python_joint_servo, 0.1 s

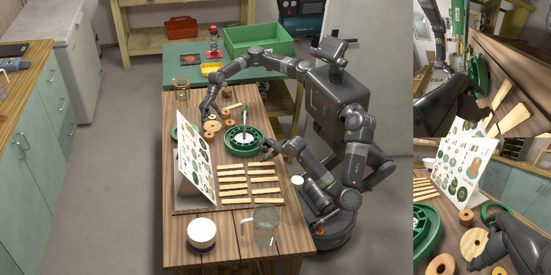R joints 86 67 -81 93 103 -47 13, 552 -282 70, -11 43 -90, 97 25 0, 70, tips 15 -11 123, 15 104 124, 6 43 74, -10 40 66, -22 39 59. L joints 40 39 -33 131 66 -70 -60, 426 68 70, 64 -20 -74, 30 95 0, 16, tips 15 -25 125, 15 -69 125, 6 -44 74, -10 -41 66, -22 -39 60. Torso joints 196. Base. Camera 1033 1177 1286, -22 -72 -66, -95 32 -4
right.servo_j([1.508, 1.173, -1.418, 1.630, 1.806, -0.819, 0.223])
right.gripper.move(0.070)
right.move_thumb(0.015, -0.011, 0.123)
right.move_index(0.015, 0.104, 0.124)
right.move_middle(0.006, 0.043, 0.074)
right.move_ring(-0.010, 0.040, 0.066)
right.move_little(-0.022, 0.039, 0.059)
left.servo_j([0.706, 0.689, -0.574, 2.291, 1.157, -1.215, -1.056])
left.gripper.move(0.016)
left.move_thumb(0.015, -0.025, 0.125)
left.move_index(0.015, -0.069, 0.125)
left.move_middle(0.006, -0.044, 0.074)
left.move_ring(-0.010, -0.041, 0.066)
left.move_little(-0.022, -0.039, 0.060)
torso.move(0.196)
base.move(0.000, 0.000, 0.000)

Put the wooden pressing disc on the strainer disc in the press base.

right.servo_j([1.501, 1.172, -1.420, 1.629, 1.804, -0.812, 0.220])
right.move_middle(0.006, 0.043, 0.073)
right.move_little(-0.021, 0.039, 0.058)
left.move_index(0.015, -0.069, 0.126)
